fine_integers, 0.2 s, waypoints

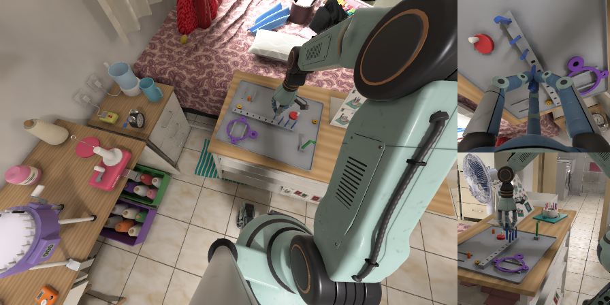R 503 120 118, -1 0 -100, -42 91 0, 3, tips 0 -11 146, 8 5 146, -8 5 146. Base. Camera 26 225 704, 35 10 -93, 26 -96 0
50272,11978,11820,6756,-30605,-54,323,0,-1075,14639,787,454,14613,-760,486,14643,0,0,0

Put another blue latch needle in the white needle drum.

50246,12074,12020,6756,-30604,-54,0,0,-700,14481,298,199,14329,-360,-14,14343,0,5,0
